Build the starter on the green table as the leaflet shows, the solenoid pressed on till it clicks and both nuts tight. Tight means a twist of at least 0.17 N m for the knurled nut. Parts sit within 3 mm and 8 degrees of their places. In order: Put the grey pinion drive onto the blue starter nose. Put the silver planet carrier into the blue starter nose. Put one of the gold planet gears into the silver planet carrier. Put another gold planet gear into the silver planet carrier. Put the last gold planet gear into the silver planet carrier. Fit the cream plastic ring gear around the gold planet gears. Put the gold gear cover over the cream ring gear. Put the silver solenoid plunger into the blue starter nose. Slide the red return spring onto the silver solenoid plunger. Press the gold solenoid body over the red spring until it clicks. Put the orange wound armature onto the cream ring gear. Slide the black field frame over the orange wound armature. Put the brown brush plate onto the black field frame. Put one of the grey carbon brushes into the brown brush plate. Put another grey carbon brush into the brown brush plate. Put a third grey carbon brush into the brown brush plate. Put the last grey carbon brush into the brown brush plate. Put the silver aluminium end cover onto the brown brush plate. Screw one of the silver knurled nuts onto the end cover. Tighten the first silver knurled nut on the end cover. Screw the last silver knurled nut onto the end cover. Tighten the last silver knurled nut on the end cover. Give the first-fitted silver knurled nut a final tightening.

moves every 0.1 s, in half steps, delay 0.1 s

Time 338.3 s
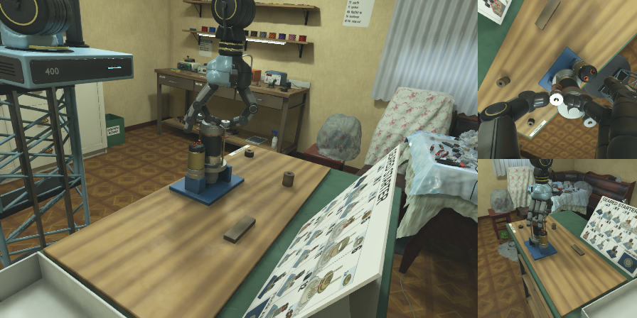C523 R498558436500600500401500489022t500475658i530594676m500520660r470602674e437394463

R499500497500398500500t500498500i500505498m500503500r500503498
R501500498500392500500m500501500r500502499
R503498499500392500500
R503498499500394500500t500501500i500508496r500509494
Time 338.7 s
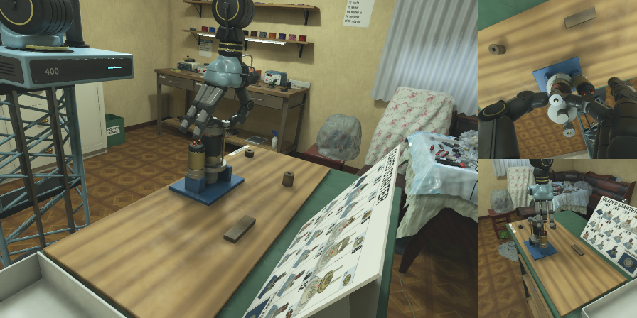C523 R498558436500600499428499431027t500473657i530600674m500523659r470603673e435394456

R501500498500394500500i500516490r500507495
R500500500502394501500i500516490m500500501r500513491
R500500500502394501500i500514489r500509493e491502445
R503500499500400500500i500510492r500516487
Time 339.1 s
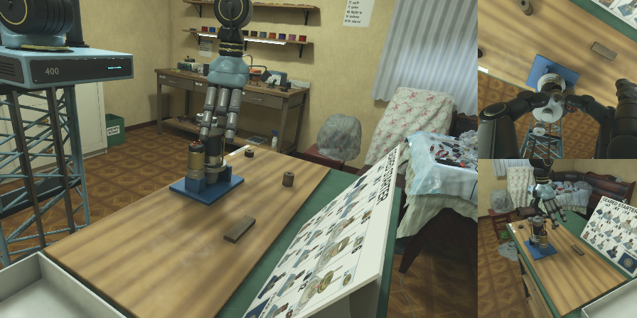C523 R498558436500600500506500400026t500474657i530615665m500523660r470611668e433394444

R503500499500436500500i500507494
R502500501500476500500t500501501
Rr500508493
R498500499i500501499r500505496
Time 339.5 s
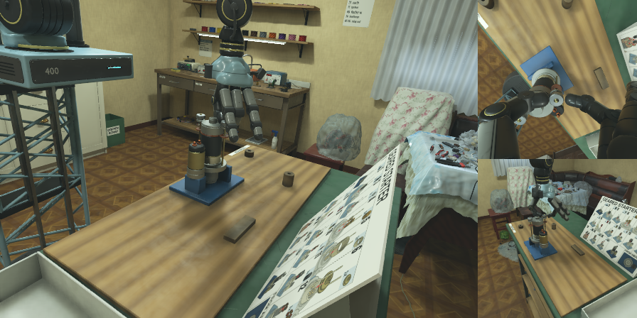C523 R499558436500600500543500410026t500474657i530623658m500523660r470620661e433394441

R498500499t500501500i500501499m500498500
Rt500505500i500501499m500495500
Rm500495500
Rt500499500m500495500
